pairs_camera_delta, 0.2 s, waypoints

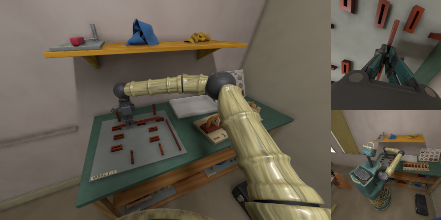R -236 81 730, -1 81 59, -33 -55 76, 7. Base. Head 1 36. Camera 1483, 0 -81 -58

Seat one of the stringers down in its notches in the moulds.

position x=+53 y=-16 z=+1 rotation rx=-0.5 ry=+0.0 rz=-0.7 grip=-7 | base forward=+0 left=+0 turn_left=+0.0 | head pan=-0.1 tilt=+0.0
